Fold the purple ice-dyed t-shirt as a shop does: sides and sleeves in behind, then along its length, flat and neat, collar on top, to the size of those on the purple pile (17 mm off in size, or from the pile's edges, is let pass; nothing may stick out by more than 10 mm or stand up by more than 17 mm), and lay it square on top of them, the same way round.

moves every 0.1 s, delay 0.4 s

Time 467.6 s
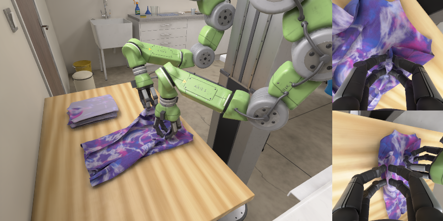C534 R489612419529588462538453420000t519492644i518508644m482508644r482492643e545566460 L507625391499600500591500458000t518510645i518494643m482492644r482508644e575569356

L498500502500503500500t500510502i500486504m500487503r500512503
L497500502500504500500t500505501i500493502m500493502r500507502
L498500502500504500500t500506500i500494500m500493500r500508500
L498500502500503500500t500501500i500499500m500499500r500502500
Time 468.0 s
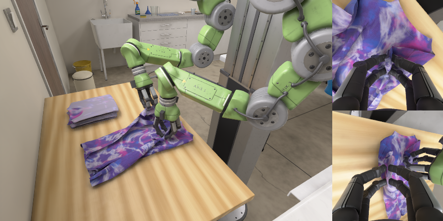C534 R489611420532587463539453421000t519492644i518508644m482508644r482492643e543565459 L506625392499600500589500455003t518511645i518492644m482491644r482509645e574569356

L498500502500503500500t500505499i500495499m500495499r500505499
L498500503500504500500t500502500i500498500m500498500r500501500
L498499503500504500500t500506500i500494500m500494500r500505500
L497499503500503500500t500502500i500497500m500497500r500502500
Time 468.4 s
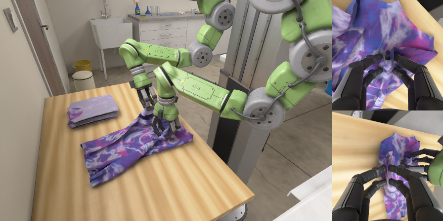C534 R488611420534587464539452421000t519492644i518508644m482508644r482492643e542564459 L505625393500600500587500451022t518519647i518481647m482481647r482519647e573569357

L497500503500503500500t500506500i500494500m500493500r500506500
L498500503500503500500t500502500i500498500m500497500r500502500
L499500503500504500500t500506500i500494500m500494500r500506500
L498500503500504500500t500502500i500498500m500498500r500502500
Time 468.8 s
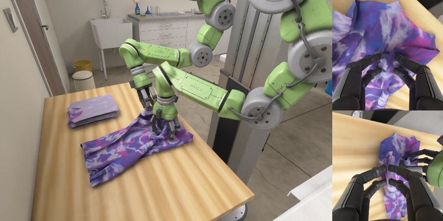C534 R488611420534587464539452421000t519492644i518508644m482508644r482492643e542564459 L504625394500600500584500446030t518523647i518477647m482478646r482523647e572570357

L498500503500503500500t500506500i500493500m500494500r500507500
L498500503500503500500t500502500i500498500m500497500r500502500
L498500502500504500500t500506500i500493500m500493500r500507500
L499500502500504500500t500502500i500498500m500497500r500502500
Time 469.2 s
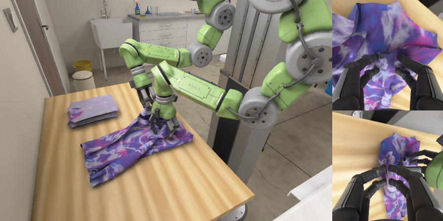C534 R488611420534587464539452421000t519492644i518508644m482508644r482492643e542564459 L503625395500600500582500442039t518528647i518473647m482472647r482527647e570570358

L499500503500503500500t500506500i500494500m500494500r500506500
L499500503500503500500t500502500i500498500m500498500r500502500
L499499502500503500500t500505500i500495500m500495500r500505500
L500499502500503500500
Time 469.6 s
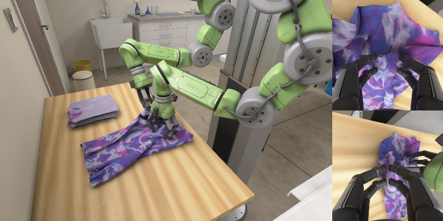C534 R488611420534587464539453421000t519492644i518508644m482508644r482492643e542564459 L502625396500600500579500438049t518532647i518468647m482468647r482532647e569570359

hold
hold
L500500500
hold
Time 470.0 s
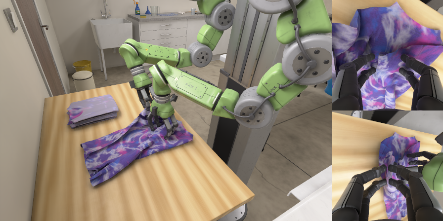C534 R488611420534587464539452421000t519492644i518508644m482508644r482492643e542564459 L501625397500600500576500435057t518537646i518463647m482464646r482537647e568570359

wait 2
R501500500500500501500 L501499500
R501500500500501502500 L501498500
R501500499500501502500 L500496500
R501499499500501502500 L500496500
